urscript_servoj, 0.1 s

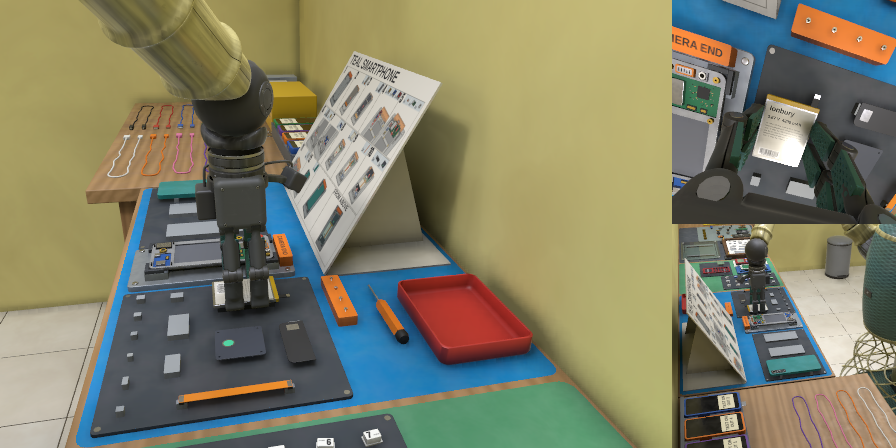R joints 139 20 39 111 -49 -54 60, 671 -53 26, 1 0 -100, -6 -100 -1, 59. Torso joints 418. Camera 603 -649 359, 28 88 -39, 96 -29 2
servoj([2.4214, 0.3407, 0.6826, 1.9337, -0.8556, -0.9414, 1.0419])
rq_move(120)
set_torso([0.418])

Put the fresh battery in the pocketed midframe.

servoj([2.4395, 0.3379, 0.6947, 1.9261, -0.8327, -0.9638, 1.0345])
rq_move(130)
